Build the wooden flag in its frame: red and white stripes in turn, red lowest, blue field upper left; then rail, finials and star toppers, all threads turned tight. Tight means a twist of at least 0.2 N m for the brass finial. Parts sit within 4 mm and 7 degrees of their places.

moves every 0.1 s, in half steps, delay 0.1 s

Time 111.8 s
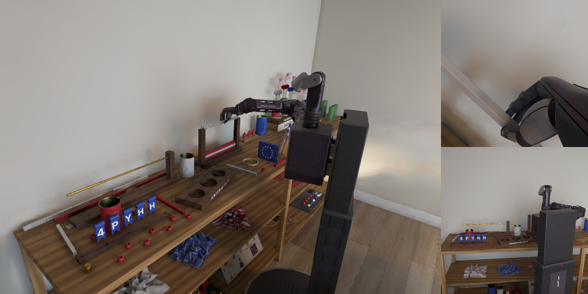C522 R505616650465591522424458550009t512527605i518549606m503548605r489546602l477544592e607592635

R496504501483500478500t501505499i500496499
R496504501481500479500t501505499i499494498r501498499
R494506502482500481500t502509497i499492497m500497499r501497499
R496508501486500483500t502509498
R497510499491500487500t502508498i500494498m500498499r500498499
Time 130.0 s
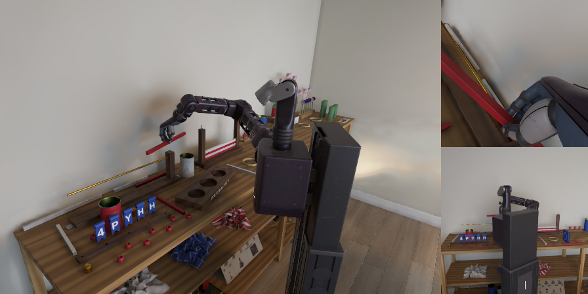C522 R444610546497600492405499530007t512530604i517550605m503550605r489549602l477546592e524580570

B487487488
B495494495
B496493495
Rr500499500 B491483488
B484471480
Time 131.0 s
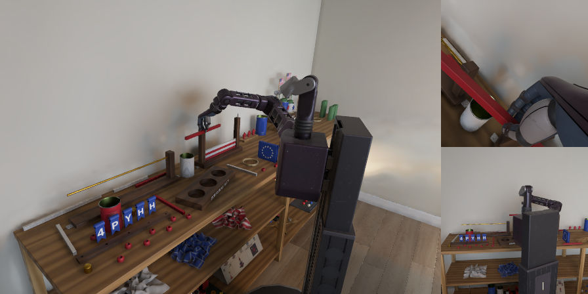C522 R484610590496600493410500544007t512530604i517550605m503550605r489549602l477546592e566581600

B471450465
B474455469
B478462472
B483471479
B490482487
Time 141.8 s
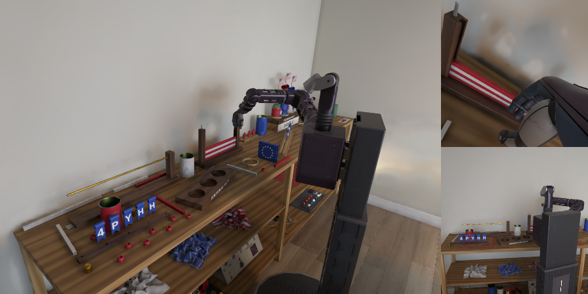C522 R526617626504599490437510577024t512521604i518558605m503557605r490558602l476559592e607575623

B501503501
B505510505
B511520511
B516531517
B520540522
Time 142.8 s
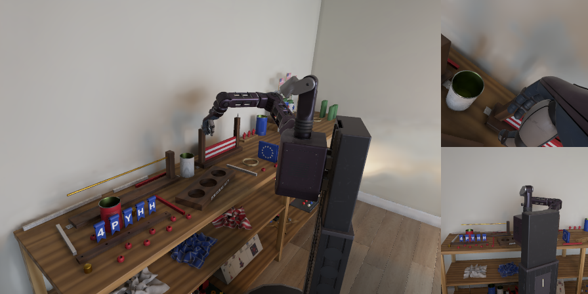C522 R483617589505599491427510568024t512521604i518558605m503557605r490558602l476559592e567575599

B526554530
B525550528
B522544524
B518535520
B513526514
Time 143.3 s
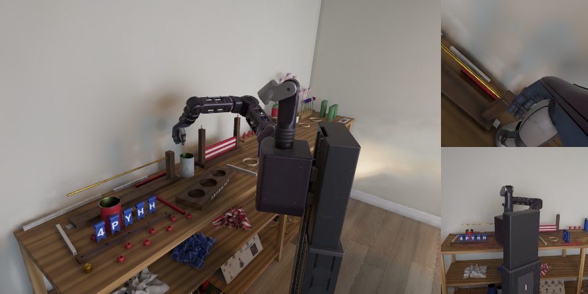C522 R451617555506599492421510560024t512521604i518558605m503557605r490558602l476559592e533575573

B507515508
B503506504
B505506505
B512513509
B520523515
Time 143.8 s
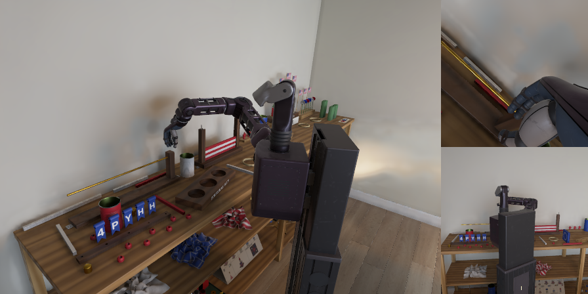C522 R445617547506599491419510558024t512521604i518558605m503557605r490558602l476559592e524575565

B527532520
B533539525
B538545529
B540548531
B541549531
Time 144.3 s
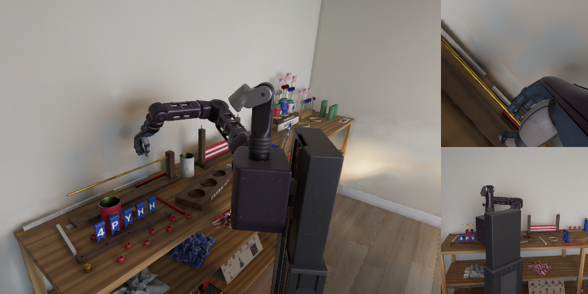C522 R416617517507599492414510550024t512521604i518558605m503557605r490558602l476559592e496575546

B541550532
B540549532
B537544529
B534540526
B528534522
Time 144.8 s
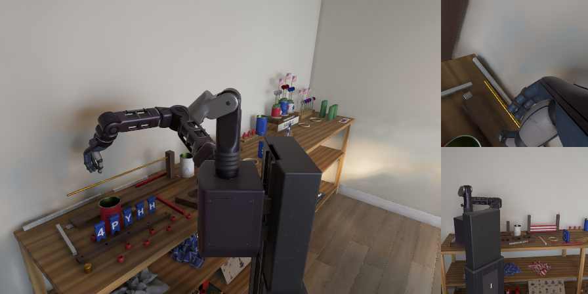C522 R384617477508599493409510540024t512521604i518558605m503557605r490558602l476559592e460575514

B521526517
B515517511
B507508505
hold
hold
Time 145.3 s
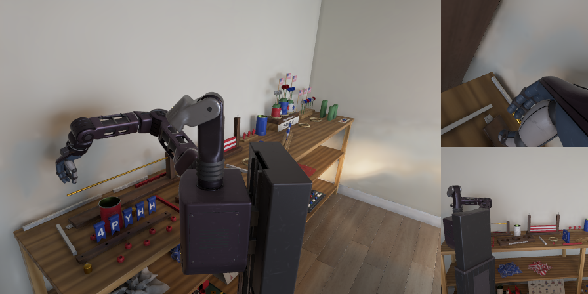C522 R373617460508599494407510535024t512521604i518558605m503557605r490558602l476559592e445575498

hold
hold
hold
hold
hold
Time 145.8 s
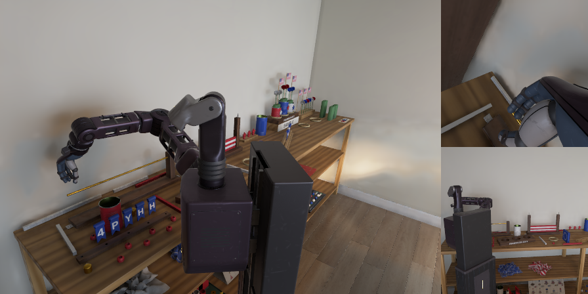C522 R374617460508599493407510535024t512521604i518558605m503557605r490558602l476559592e445575498

R489508507500504500500t500497500i500503500m500503500r500503500l500504500e496494494
R473518514500508500500t500485500i500515500m500515500r500512500l500515500e489490489
R459526519502510500500t500477500i500523500m500522500r500520501l500519498e479496484
R450532524502512498500i500518500m500518500l501514497
R440540531502516498500r500512499
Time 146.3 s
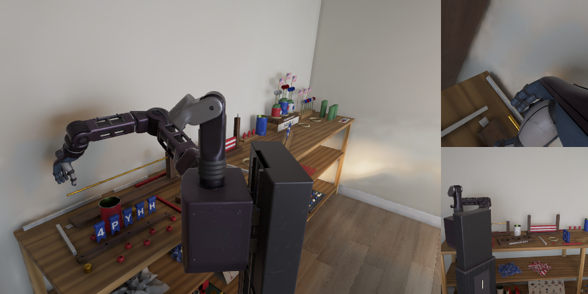C522 R367621464509599493409510541059t512504605i518576606m503575606r489574603l476576591e443574496

R433544536502518498500l501503499
R431550540502518500500t500499500l500501500
R431554544502518500500m500501500
R440560549502516500500l500501499
R454566554502514500500
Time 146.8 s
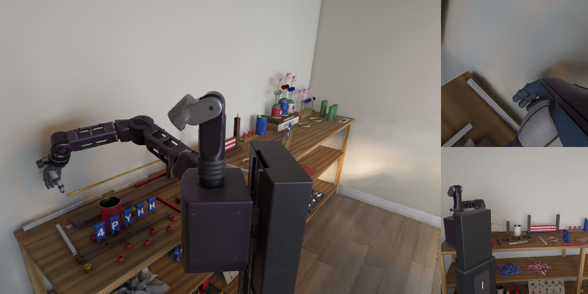C522 R349634475510599493417513555071t512497604i518581605m503581606r489582602l477580590e431579487

R476568554
R494568551
R503564540
R504558526
R503548514
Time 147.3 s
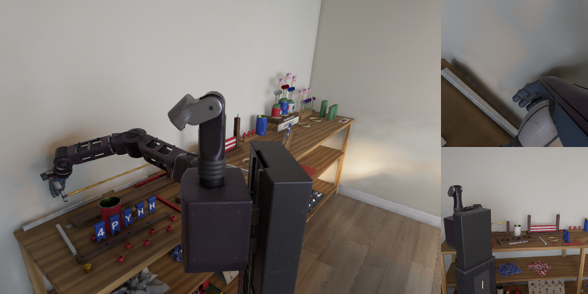C522 R345653488510599493420512558071t512497604i518581605m503581606r489582602l477581589e426591485

R502538506
R502520500
hold
hold
hold
hold
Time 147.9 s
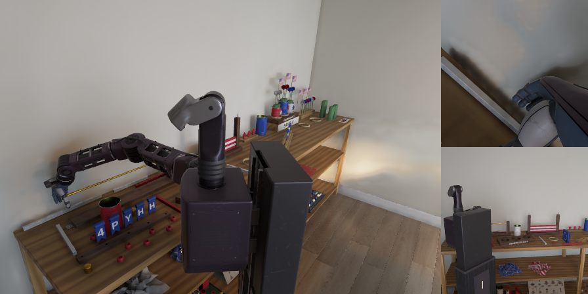C522 R345659489510599493420512558071t512497604i518581605m503581606r489582602l477581589e425595484

hold
R504498500
hold
R502496500
hold
R502498498
hold
R504506500t500505501i500498501r500497500l500498501
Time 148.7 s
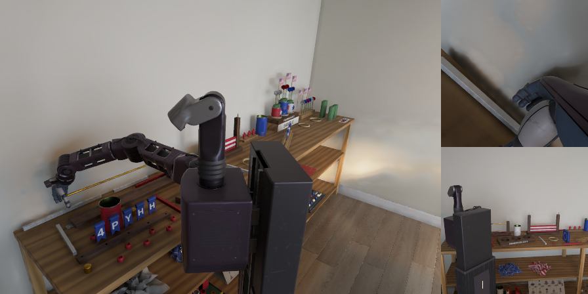C522 R345659489510599493420512558071t512497604i518581605m503581606r489582602l477581589e425595485

R508516503500502500500t501513501i500494501m500497500
R508526505t500506501i500498500m500499500
R508530505t501513500i500494500m500496500e498510498
R508528501t500494499i500502499m500499500
R506524500
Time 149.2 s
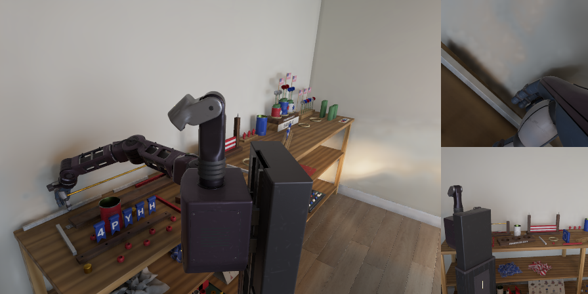C522 R346665491510599493420512559057t513508605i518576606m503579606r489579602l477579590e425597485

R504522500
R502518500
R502512498
hold
hold
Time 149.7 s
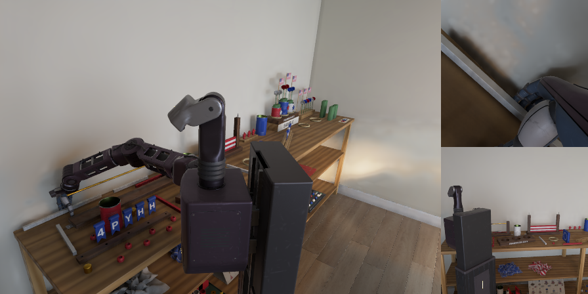C522 R346670491510599493420512559065t513501604i518578605m503578605r489579602l477579590e425600484

hold
Rt500507500i500493500m500494500r500494500l500491502
Rt500513500i500487500m500488500r500488500l500482502
Rt500513500i500487500m500488500r500488500l500483501
Rt500511500i500488500m500488500r500488500l500487500
Rt500510500i500488500m500488500r500488500l500495500
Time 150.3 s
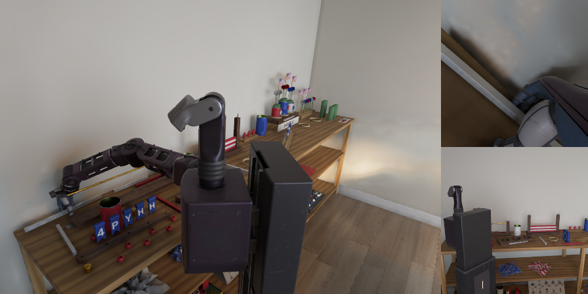C522 R346671491510599493420512559044t513511604i518567605m503568605r489568602l477563592e425600484

Rt500509500i500490500m500488500r500489500l500496500
Rt500508500i500495500m500494500r500495500
Rt500503500i500497500m500496500r500497500l500498500
Rt500499500i500499500m500499500r500498500
Rt500506498i500495499m500497499
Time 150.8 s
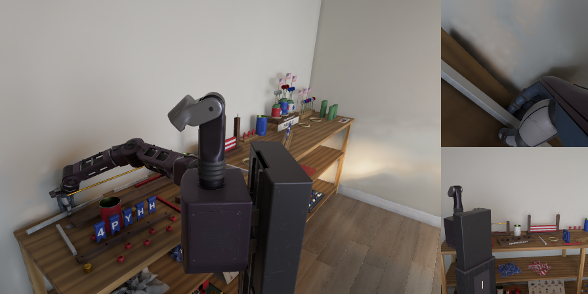C522 R346670491510599493420512559019t513523605i518554605m503554606r489555602l477556592e425600484

Rt500502500i500499500m500499500
Rt500507499i500497499m500498499
Rt500499501i500502500m500501500
R502500498
hold
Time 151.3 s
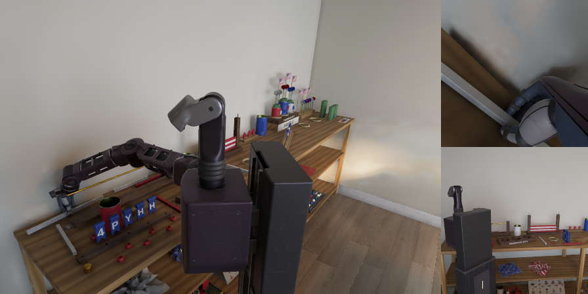C522 R346670491510599493420512559014t513527604i518552605m503553605r490554602l477556592e425600484

hold
hold
hold
hold
R502500498
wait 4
R504500498
hold
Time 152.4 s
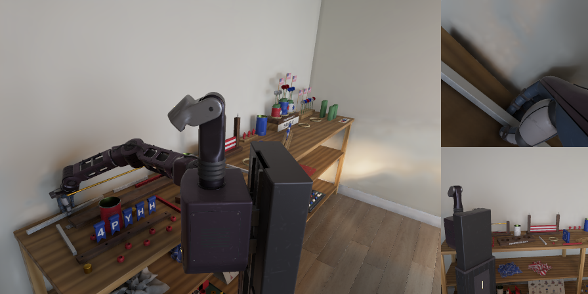C522 R346671491510599493420512559016t513525605i518554605m503554605r490554602l477556592e425601484

hold
R502500500
hold
Ri500500501
hold
Rt500505500i500496501m500495500r500495500l500495500
Ri500495500
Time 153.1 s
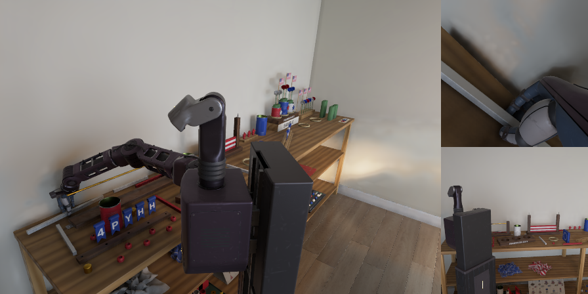C522 R346671491510599493420512559016t513525605i518553606m503554605r490554602l477556592e425601484

Rt500502499i500498499m500499500
Rt501509497i500495498m500499499l500495500
R504498498t501516494i499493497m500497498r500498499
R504486498t502523491i499489496m500495498r500496499
R502472498t504529486i499485494m501493497r501495498
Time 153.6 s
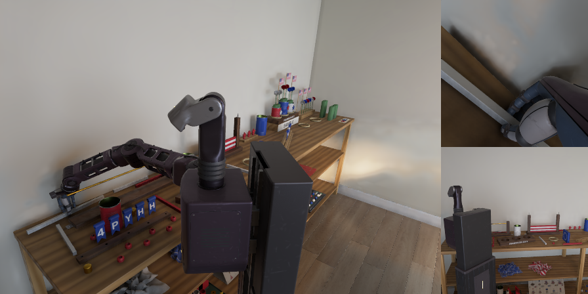C522 R347671491510599493420512559008t513530604i517550605m503550605r489550602l477548592e425601484

R502458498i500483493r501495498
R504448496t502525488m501492497
R507440493t500522489i498483493m500493497r500497499
R511432489t499520491i496486495m500494498
R523426482500494502500t499517493i497488496m500495498r500498499e526454524
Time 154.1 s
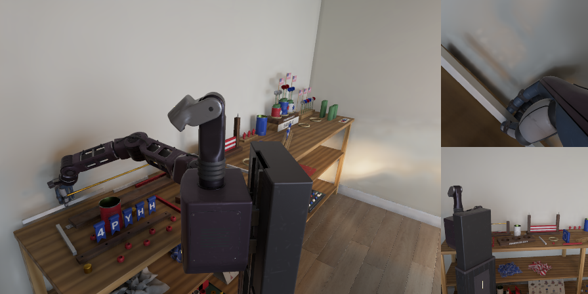C522 R347659490510599493420512559006t515531604i518551606m504550605r490549602l477547592e427595487

R532420475502486502500t498514494i500489496m500496498
R540414469502480504500t498512495i500490496
R543410464502474506500t497510497i500491497m500497499r500499500
R547406460505468508500i499490497m500497499
R549404460505466508500t499514494i499490496m500497498
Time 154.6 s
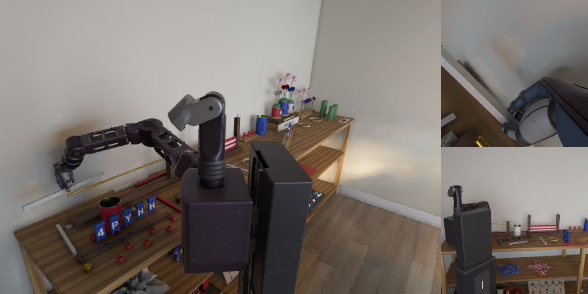C522 R356636483506600497411507545008t513530604i518550605m504550605r489549602l477547592e437584495

R549404460503468508500t499515494r501497499e546476526
R547406460503468508500t499513495i500492497e546476522
R543412462503470508500t500515495i500490497m500496499
R538424469502472506500t500520492i500488496m500495498r500497499
R532436473500478504500
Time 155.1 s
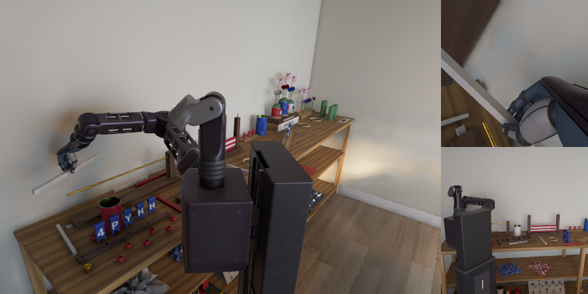C522 R368612473498600501402498518007t513530604i517550605m503550605r490549602l477547592e449578502

R524448478500482504500t500519492l500499500
R515470487500490502500t500517493
Rt500516494i499489496
Rt499515494m501496498
Rt499515495i499490497
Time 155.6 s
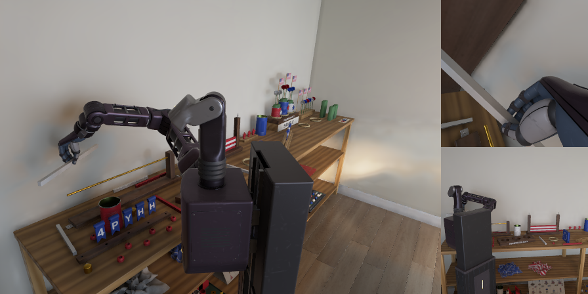C522 R372604470496600501400496508007t513530604i518550606m503550605r490549602l477546592e453577503

Rt499514495m500496499
Rm500497499
R500500498t499513495i500491497r500498499
Rt499511496i500493497
Rt499510497m500498499
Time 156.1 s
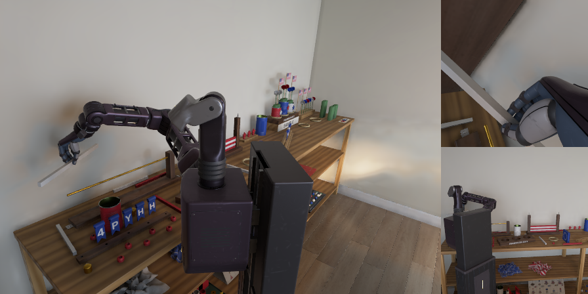C522 R372604470496600501400496508008t513530604i517550606m504550605r489549602l477546592e452577503

Rt499509497i500494498
Rt499511496i500493498
Rt499513495
Ri500492497m500497499 B498498499
B492492494
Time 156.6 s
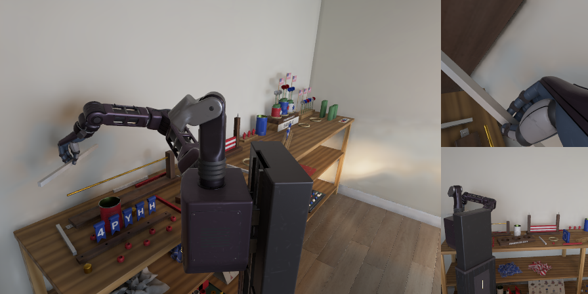C522 R372604470496600501400496508008t513530604i518550606m503550605r489549602l477546592e452577503

Rt499513496i499491497 B484483488
R508498503t500515495 B475474481
B468467476
B462461471
Rt499513496 B458457468
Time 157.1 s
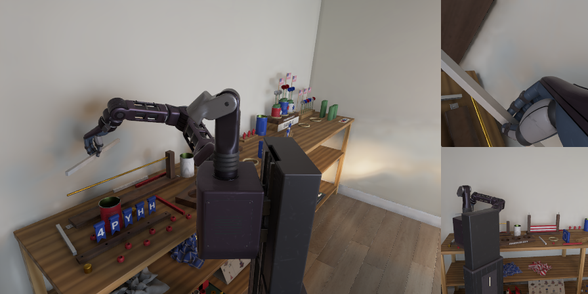C522 R388604492496600501401496514008t513530604i517550606m503550605r489549602l477546592e468577517

Rt499512496 B456456467
Rt499511496i500492497 B455455466
Rt499510497i500493498m500498499 B457456467
Rt499509497i500494498 B460459470
Rr500499499 B464463473
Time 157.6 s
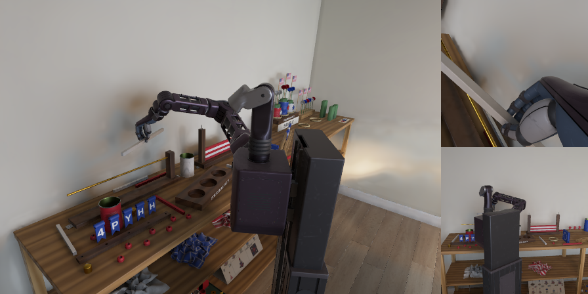C522 R423604533496600501404496526008t513529604i517550606m503550605r489549602l477546592e505577547

Rt499509497 B470469477
B478477482
Rr501499500 B486485489
B493493495
B496494497
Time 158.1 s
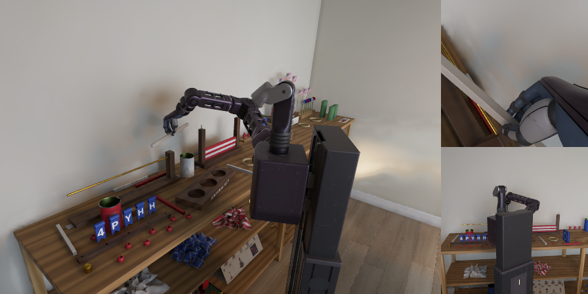C522 R445604552496600501406496533008t512529604i517550606m503550605r490549602l477546592e530577563

B494487493
B487476486
B481467479
B476459474
Rt499510497 B473453471
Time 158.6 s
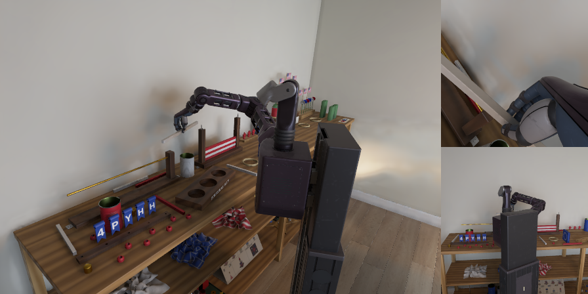C522 R457604568497600502407496538008t512529604i517550606m503550605r490549602l477546592e542577573

B470448469
B469446467
B468446467
B470448468
B472452471
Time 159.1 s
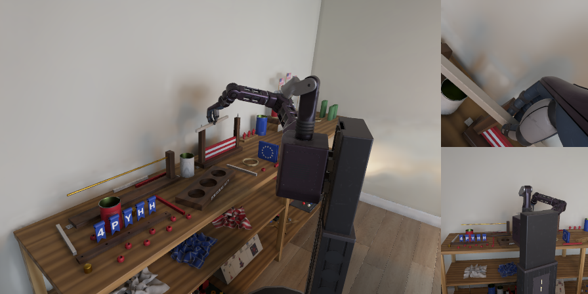C522 R495604604497600502413496549008t512529604i517550606m503550605r490549602l477546592e578577598

B476457474
B480465479
B485474484
B491484490
B496493495
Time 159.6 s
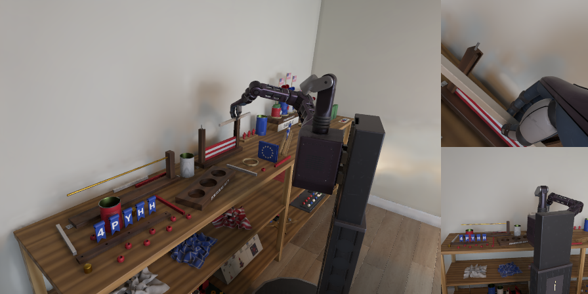C522 R523604626497600502417496556008t512529604i517550606m503550605r490549602l477546592e607577614

hold
Rt500510497
hold
hold
hold
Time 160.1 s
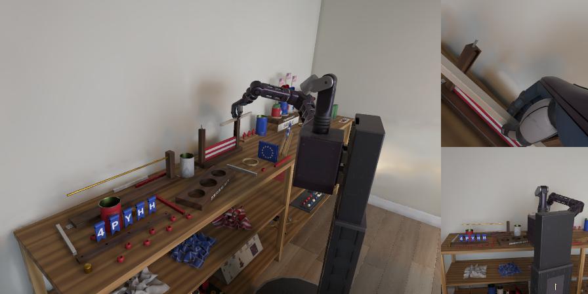C522 R523604626497600502417496556008t512529604i517550606m503550605r490549602l477546592e610577615

hold
hold
R488502508502500503500
R476506521503502505500
R466510532506504505500
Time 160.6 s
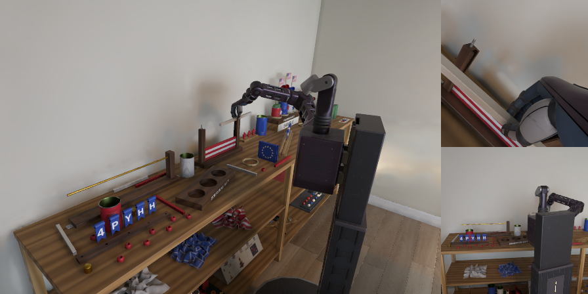C522 R522605628496600503417495556008t512529604i517550606m503550605r490549602l477546592e610577615

R460512537508504509500
R455514540510504510500
R452514543510504510500
R456514542508504509500
R460512537508502509500
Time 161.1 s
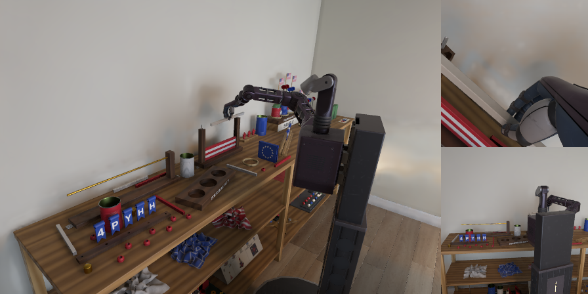C522 R510608639489599510420485558008t512529604i517550606m503550605r490549602l477546592e602578615

R465510531506502508500t501510497e473500496
R469510526505502507500
R476508519503502505500
R483508514
R490504507504500502500
